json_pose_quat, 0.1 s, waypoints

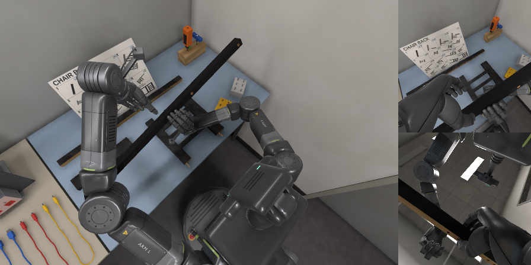R 475 -42 333, 50 30 81, -86 18 47, 24, tips 15 27 124, 20 64 125, 4 67 125, -12 66 121, -28 65 109. L 515 0 387, -50 -30 -82, -87 17 47, 54, tips 15 -12 124, 21 -81 125, 4 -81 125, -12 -82 122, -27 -84 109. Base. Camera 181 155 930, 26 -34 -90, -71 -71 7
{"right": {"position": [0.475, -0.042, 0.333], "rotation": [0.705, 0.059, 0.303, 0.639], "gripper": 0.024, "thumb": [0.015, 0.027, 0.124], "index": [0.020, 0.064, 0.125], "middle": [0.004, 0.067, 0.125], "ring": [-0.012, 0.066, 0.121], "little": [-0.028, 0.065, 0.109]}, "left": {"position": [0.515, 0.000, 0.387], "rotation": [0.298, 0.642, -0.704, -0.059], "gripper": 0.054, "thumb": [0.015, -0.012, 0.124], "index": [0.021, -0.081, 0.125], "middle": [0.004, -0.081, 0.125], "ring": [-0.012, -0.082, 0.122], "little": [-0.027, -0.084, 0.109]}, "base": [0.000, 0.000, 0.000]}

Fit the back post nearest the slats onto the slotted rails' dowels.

{"right": {"position": [0.476, -0.042, 0.333], "rotation": [0.705, 0.060, 0.302, 0.639], "gripper": 0.009, "thumb": [0.016, 0.069, 0.104], "index": [0.020, 0.043, 0.117], "middle": [0.005, 0.055, 0.121], "ring": [-0.012, 0.061, 0.120], "little": [-0.028, 0.062, 0.109]}, "left": {"position": [0.513, 0.001, 0.387], "middle": [0.004, -0.082, 0.125], "ring": [-0.012, -0.082, 0.121], "little": [-0.027, -0.085, 0.109]}}
